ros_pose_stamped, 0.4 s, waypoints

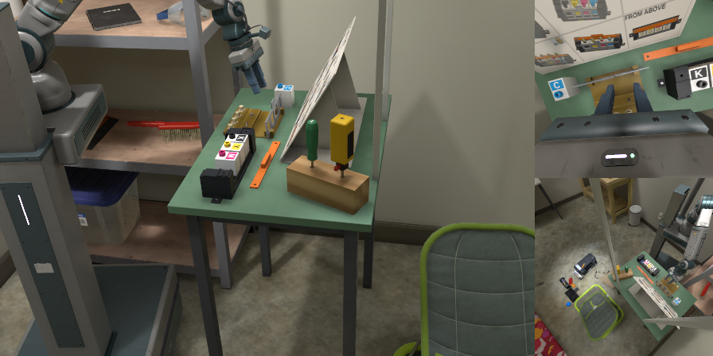R 191 -567 141, -10 -31 -95, -93 36 -2, 32. Base. Camera -1382 -698 856, 84 7 -54, 4 -100 -6
pose: {position: {x: 0.1913, y: -0.5668, z: 0.1413}, orientation: {x: 0.558, y: -0.813, z: 0.102, w: 0.130}}
gripper: {position: 0.0316}
base: {forward: 0.0000, left: 0.0000, turn_left: 0.000}

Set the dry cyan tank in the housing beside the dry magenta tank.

pose: {position: {x: 0.2929, y: -0.6017, z: 0.1305}, orientation: {x: 0.718, y: -0.661, z: 0.174, w: 0.132}}
gripper: {position: 0.0346}
